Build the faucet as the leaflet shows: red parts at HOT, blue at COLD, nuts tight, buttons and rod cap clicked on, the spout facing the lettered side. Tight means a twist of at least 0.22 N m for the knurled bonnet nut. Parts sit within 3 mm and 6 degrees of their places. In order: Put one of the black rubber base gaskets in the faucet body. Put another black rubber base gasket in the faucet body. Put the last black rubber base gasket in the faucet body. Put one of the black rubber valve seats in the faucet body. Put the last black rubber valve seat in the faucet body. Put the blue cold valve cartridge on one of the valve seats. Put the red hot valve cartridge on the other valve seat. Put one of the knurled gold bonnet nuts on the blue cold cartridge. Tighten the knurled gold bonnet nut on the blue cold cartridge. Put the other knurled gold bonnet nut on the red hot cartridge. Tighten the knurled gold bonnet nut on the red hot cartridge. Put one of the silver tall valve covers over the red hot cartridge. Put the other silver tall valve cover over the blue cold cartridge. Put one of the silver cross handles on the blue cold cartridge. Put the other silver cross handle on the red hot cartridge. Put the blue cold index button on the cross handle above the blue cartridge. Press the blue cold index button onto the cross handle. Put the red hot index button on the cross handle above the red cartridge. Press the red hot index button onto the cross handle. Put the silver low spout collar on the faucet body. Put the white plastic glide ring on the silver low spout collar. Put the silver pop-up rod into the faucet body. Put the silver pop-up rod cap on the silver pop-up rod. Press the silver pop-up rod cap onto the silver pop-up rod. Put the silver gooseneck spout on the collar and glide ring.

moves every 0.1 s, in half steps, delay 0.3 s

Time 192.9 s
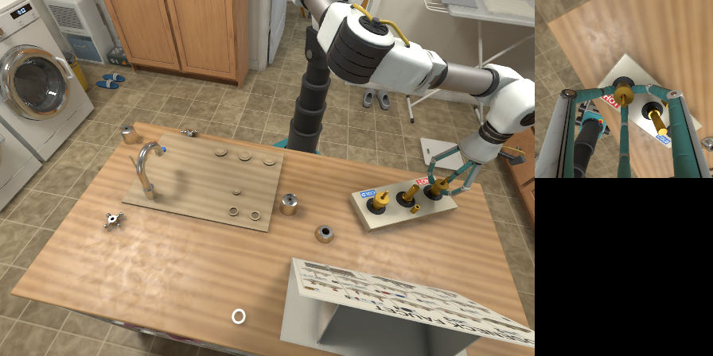C555 R637657360500600500410500456032t500477699i520511699m483511699e548566374

Rt500507498i491495497m509494497
Rt500499500i501500500m499500500
Rt500499500i501501500m499501500
Rt500498500i501501500m498501500
Rt500498500i501501500m498501500
Rt500496500i503502500m495502500
Ri503502500m495502500
hold
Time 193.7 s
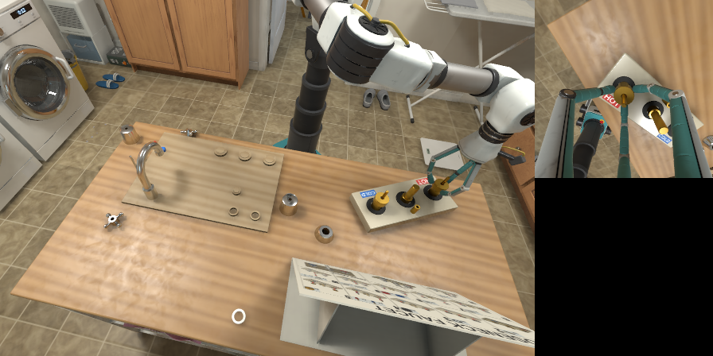C555 R637657360500600500409500457038t500474699i523513699m480513699e548566374

Rm498501500
R501498503500496500500
R500498504500474500500
R500498504500444500500e500494500
R500498504500408500500
